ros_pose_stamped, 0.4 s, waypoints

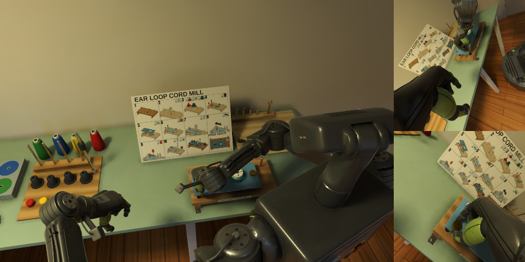R 388 133 857, 0 0 -100, 98 -19 0, 8, tips 16 31 124, 17 64 125, 7 45 63, -10 43 56, -22 42 51. L 332 432 996, -1 -1 -100, -40 92 0, 25, tips 15 -19 125, 15 -74 125, 7 -44 74, -10 -41 66, -21 -39 60. Base. Camera -144 405 1770, 63 -32 -71, -48 -88 -3
right_pose: {position: {x: 0.3876, y: 0.1333, z: 0.8565}, orientation: {x: -0.772, y: -0.635, z: 0.000, w: 0.003}}
right_gripper: {position: 0.0084}
right_thumb: {thumb_x: 0.0156, thumb_y: 0.0310, thumb_z: 0.1244}
right_index: {index_x: 0.0166, index_y: 0.0636, index_z: 0.1255}
right_middle: {middle_x: 0.0066, middle_y: 0.0451, middle_z: 0.0629}
right_ring: {ring_x: -0.0100, ring_y: 0.0427, ring_z: 0.0558}
right_little: {little_x: -0.0219, little_y: 0.0417, little_z: 0.0508}
left_pose: {position: {x: 0.3318, y: 0.4319, z: 0.9958}, orientation: {x: 0.206, y: -0.979, z: 0.002, w: 0.005}}
left_gripper: {position: 0.0251}
left_thumb: {thumb_x: 0.0151, thumb_y: -0.0189, thumb_z: 0.1245}
left_index: {index_x: 0.0152, index_y: -0.0741, index_z: 0.1252}
left_middle: {middle_x: 0.0066, middle_y: -0.0440, middle_z: 0.0742}
left_ring: {ring_x: -0.0100, ring_y: -0.0405, ring_z: 0.0659}
left_little: {little_x: -0.0211, little_y: -0.0392, little_z: 0.0598}
base: {forward: 0.0000, left: 0.0000, turn_left: 0.000}

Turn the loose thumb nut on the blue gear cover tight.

right_pose: {position: {x: 0.3872, y: 0.1338, z: 0.8569}, orientation: {x: -0.772, y: -0.636, z: 0.001, w: 0.001}}
right_gripper: {position: 0.0000}
right_thumb: {thumb_x: 0.0157, thumb_y: 0.0309, thumb_z: 0.1244}
right_index: {index_x: 0.0164, index_y: 0.0637, index_z: 0.1255}
right_middle: {middle_x: 0.0066, middle_y: 0.0452, middle_z: 0.0629}
right_ring: {ring_x: -0.0101, ring_y: 0.0429, ring_z: 0.0556}
right_little: {little_x: -0.0214, little_y: 0.0413, little_z: 0.0512}
left_pose: {position: {x: 0.3317, y: 0.4319, z: 0.9959}, orientation: {x: 0.206, y: -0.979, z: 0.002, w: 0.005}}
left_gripper: {position: 0.0247}
left_thumb: {thumb_x: 0.0154, thumb_y: -0.0193, thumb_z: 0.1242}
left_index: {index_x: 0.0152, index_y: -0.0741, index_z: 0.1251}
left_middle: {middle_x: 0.0066, middle_y: -0.0440, middle_z: 0.0743}
left_ring: {ring_x: -0.0101, ring_y: -0.0404, ring_z: 0.0651}
left_little: {little_x: -0.0216, little_y: -0.0391, little_z: 0.0594}
